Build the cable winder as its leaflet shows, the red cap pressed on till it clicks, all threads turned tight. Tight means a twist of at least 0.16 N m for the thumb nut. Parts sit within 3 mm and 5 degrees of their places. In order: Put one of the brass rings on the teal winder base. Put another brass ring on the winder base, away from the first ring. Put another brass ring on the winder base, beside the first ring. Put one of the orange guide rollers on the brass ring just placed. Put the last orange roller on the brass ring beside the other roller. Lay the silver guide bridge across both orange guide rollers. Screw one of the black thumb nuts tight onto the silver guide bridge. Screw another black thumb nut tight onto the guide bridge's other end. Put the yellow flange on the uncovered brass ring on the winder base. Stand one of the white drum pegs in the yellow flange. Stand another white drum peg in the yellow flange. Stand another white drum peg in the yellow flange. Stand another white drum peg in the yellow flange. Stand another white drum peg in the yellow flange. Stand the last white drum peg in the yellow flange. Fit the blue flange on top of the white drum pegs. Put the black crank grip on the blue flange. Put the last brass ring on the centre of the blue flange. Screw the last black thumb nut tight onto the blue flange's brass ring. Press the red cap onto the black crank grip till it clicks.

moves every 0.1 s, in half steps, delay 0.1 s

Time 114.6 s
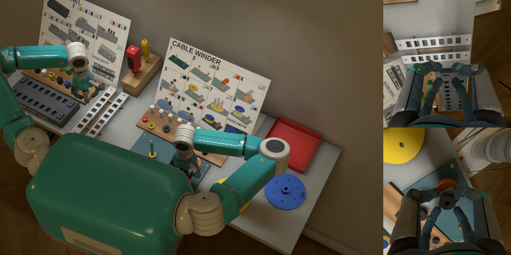C555 R498899479500600500400500508039t500474623i526500623m500526624r475500623e567838457 L410873544500600500516500401028t500521623i521500623m500479623r479500623e343806520

R500498500500384500500
R499498498498384501500
R499498498500384500500
R500498500501384502500
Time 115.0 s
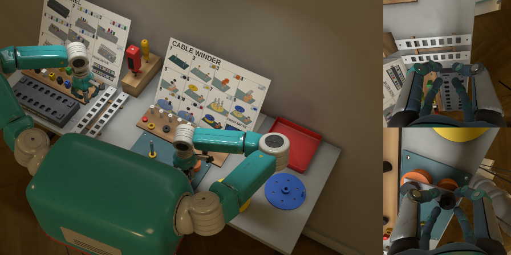C555 R498899479500600500430500428039t500474623i526500623m500526624r475500623e567834458 L410873544500600500516500401028t500521623i521500623m500479623r479500623e343806520

R499496498501386502500
R499496498500386500500
R499498498500384500500
R499498498500384500500
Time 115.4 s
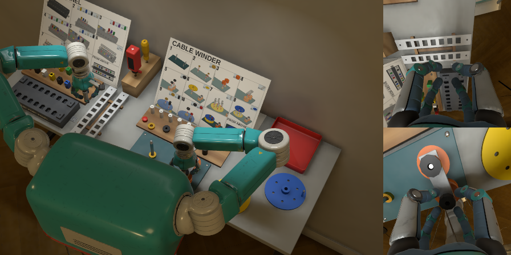C555 R498899479500600500510500401039t500474623i526500623m500526624r475500623e566830459 L410873544500600500516500401028t500521623i521500623m500479623r479500623e343806520

R502496499500384500500t500506500i496500501m500494500r504500501
R499496498501384502500e496476505
R500498500501410502500i496500500m500494499
R499498498500456500500t500504500i494500500m500495500r506500500
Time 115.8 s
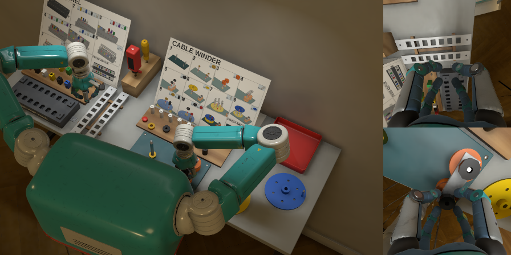C555 R498899479500600501581501442030t500479623i523500624m500522624r477500624e566825460 L410873544500600500516500401028t500521623i521500623m500479623r479500623e343806520

Rt500504499i495500498m500495498r505500498
Rt500507497i490500496m500490496r510500496
Rt500510495i487500493m500485493r514500493
R499498498500526500500t500508496i490500495m500488494r511500495
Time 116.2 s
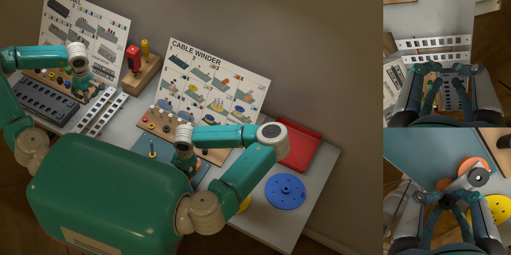C555 R498899479500600500587500451024t500481623i519500622m500520623r481500623e565825460 L410873544500600500516500401028t500521623i521500623m500479623r479500623e343806520

R499496498500572500500t500505497i494500497m500492496r507500497
R499496498500604500500t500506498i494500498m500491496
R499496498500614500500t500506497i493500497m500490496r508500497
R499496498500616500500
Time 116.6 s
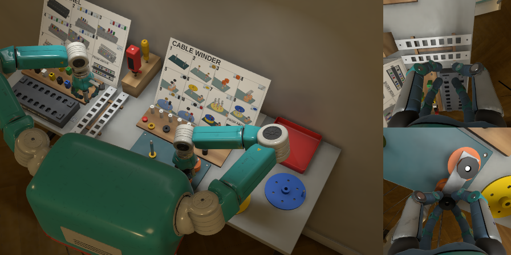C555 R498900479500600500547500412024t500482623i519500622m500519623r481500623e566828459 L410873544500600500516500401028t500521623i521500623m500479623r479500623e343806520

R499496498499616498500i492500497
R499496498499616498500
R499496498502616499500
R499496498502618499500
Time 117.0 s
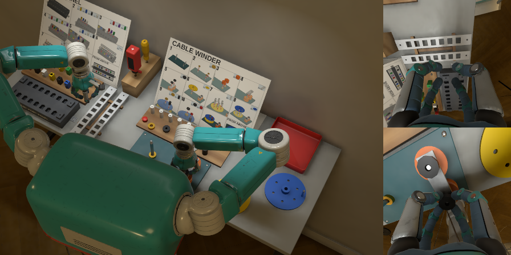C555 R498900479500600500462500407024t500482623i519500622m500519623r481500623e567833458 L410873544500600500516500401028t500521623i521500623m500479623r479500623e343806520

R499496498500616500500
R500498500500614500500
R500496500499616498500
R499496498499616498500
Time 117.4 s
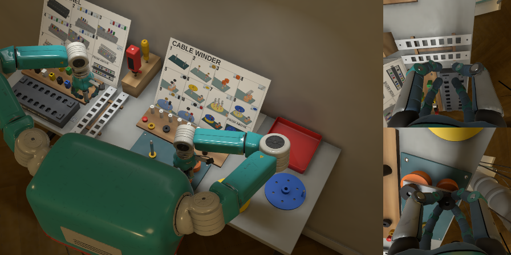C555 R498900478499600500405500470024t500482623i519500622m500519623r481500623e567838457 L410873544500600500516500401028t500521623i521500623m500479623r479500623e343806520

R499498498500616500500
R500496500500616500500
R500496500499616498500
R500498500499618498500e498516496
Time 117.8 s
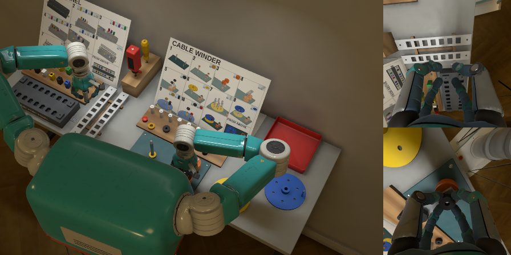C555 R498900478499600500415500553024t500482623i519500622m500519623r481500623e567843455 L410873544500600500516500401028t500521623i521500623m500479623r479500623e343806520

R500498500502616499500t500507497m500489495r508500496
R500496500502616499500m500490495
R500496500500618500500t500508497i491500496m500489495r509500496
R500498500499616498500t500507497i493500497m500490496r508500497
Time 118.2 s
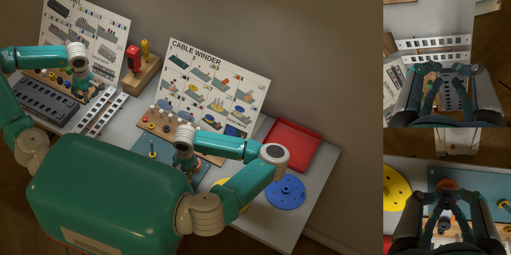C555 R498900479500600500486500599024t500481623i519500622m500519623r481500622e567848454 L410873544500600500516500401028t500521623i521500623m500479623r479500623e343806520

R499498498499618498500i492500497
R499496498500616500500t500509496i490500496m500488495r510500496
R502498499502614499500t500508497i492500497m500490495r509500496
R501498497501616497500t500504499i496500499m500495498r505500498
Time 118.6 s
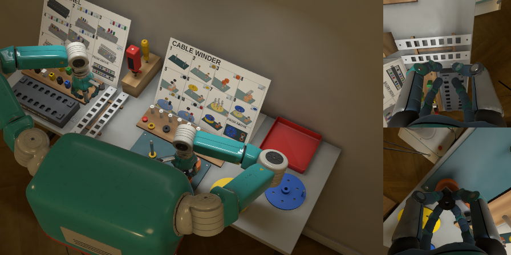C555 R498900479499600500567501574023t500481623i519500622m500519623r481500623e566854452 L410873544500600500516500401028t500521623i521500623m500479623r479500623e343806520

R501498497499618498500t500500499i501500500m500501500r499500500
R502498499500590500500t500498500i502500500m500502500r498500500
R501498497500546500500t500497500i503500500m500503500r497500500
R499498498t500497500i504500500m500504500r496500500
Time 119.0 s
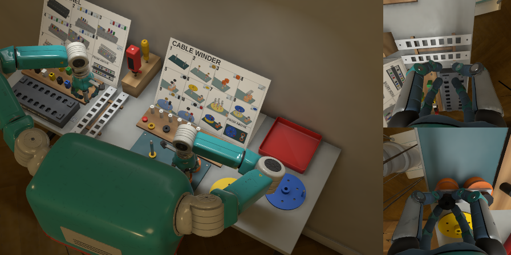C555 R498900479500600500599500510027t500479623i520500623m500520623r480500623e564860450 L410873544500600500516500401028t500521623i521500623m500479623r479500623e343806520

Rt500495500i505500500m500505500r495500500
Rt500496500
R499496498500490500500m500503500
R499496498500450500500
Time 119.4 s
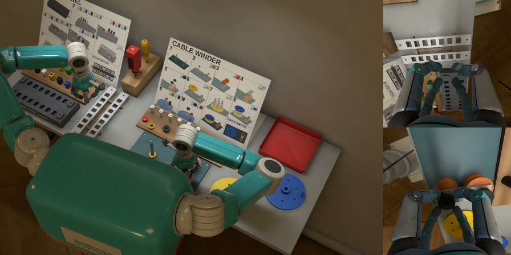C555 R498900479500600500600501509036t500475623i525500623m500524623r475500623e564860450 L410873544500600500516500401028t500521623i521500623m500479623r479500623e343806520

R499498498500408500500
R499498498501388502500
R500498500501384502500e510464510
R499498498500386500500
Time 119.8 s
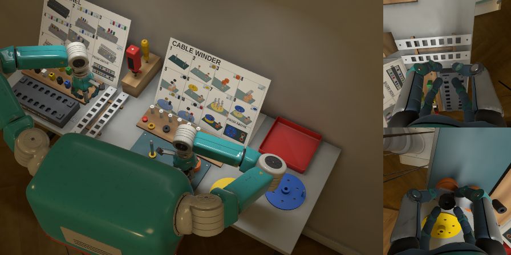C555 R498900479499600500572500569038t500474623i526500623m500526623r475500623e566853452 L410873544500600500516500401028t500521623i521500623m500479623r479500623e343806520

R499496498500384500500
R499496498501382502500
R499498498499382503500
R499498498498384501500
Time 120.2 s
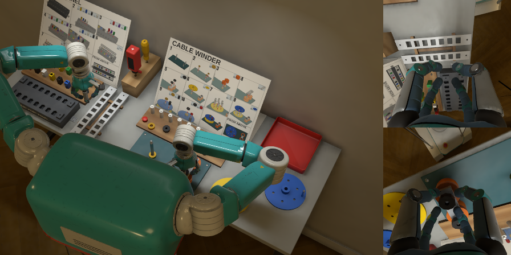C555 R498900478499600500492500600038t500474623i526500623m500526623r475500623e567847454 L410873544500600500516500401028t500521623i521500623m500479623r479500623e343806520

R500496500500386500500
R500496500500384500500
R499498498501382502500
R499498498501384502500
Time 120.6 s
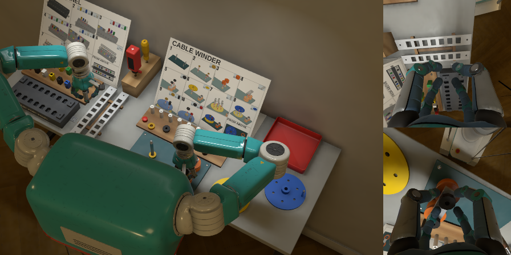C555 R498900479500600500419500558038t500474623i526500623m500526623r475500623e567842456 L410873544500600500516500401028t500521623i521500623m500479623r479500623e343806520

R499496498500386500500
R499496498500384500500
R500498500500382500500e499472507
R499498498500384500500
